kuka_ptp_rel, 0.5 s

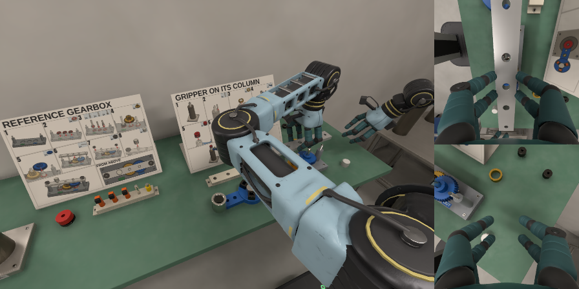R joints 53 90 -65 130 -103 52 -81, 438 -280 109, 41 27 -87, 55 -84 0, 39, tips 19 -28 131, 19 28 131, -19 28 131, -19 -28 131. L joints 83 11 -80 89 -96 99 77, 438 -29 154, -1 1 -100, 100 0 -1, 27, tips 19 21 130, 19 -22 131, -19 -22 131, -19 21 130. Torso joints 655. Base. Camera 71 406 588, 70 -27 -66, -38 -93 -3

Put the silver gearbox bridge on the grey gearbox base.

R: PTP_REL {A1 -0.02, A2 0.04, A3 -0.02, A4 -0.03, A5 0.05, A6 -0.07, A7 -0.08}
R: GRIP(39.5)
L: PTP_REL {A1 -0.75, A2 -0.75, A3 -0.88, A4 -0.83, A5 -0.80, A6 -1.04, A7 -0.05}
L: GRIP(12.4)
